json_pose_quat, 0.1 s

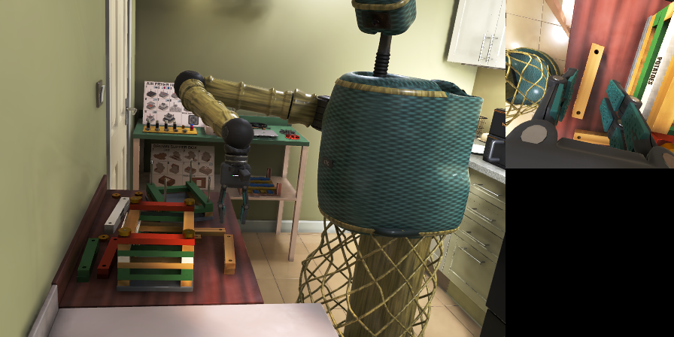R 550 87 135, 6 17 -98, 95 -31 0, 46. Base. Camera 990 1165 626, -40 -87 -29, -92 39 9
{"arm": {"position": [0.550, 0.087, 0.135], "rotation": [0.053, -0.807, -0.583, -0.073], "gripper": 0.046}, "base": [0.000, 0.000, 0.000]}

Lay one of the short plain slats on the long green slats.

{"arm": {"position": [0.550, 0.088, 0.132]}}
